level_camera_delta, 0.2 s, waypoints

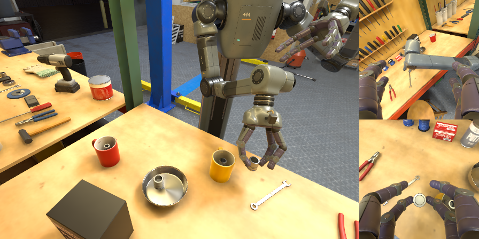R 265 453 391, -6 82 -56, -99 0 11, 50, tips 22 -35 175, 22 34 176, -22 24 179, -22 -23 179. L 436 181 657, -72 51 -47, -30 39 87, 151, tips 22 88 176, 22 -88 176, -22 -88 176, -22 88 176. Camera 578, 2 60 80, 100 -4 0

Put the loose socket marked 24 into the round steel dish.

R460458489500502500499t500500500i500500500m500489497r500512497 L499500500
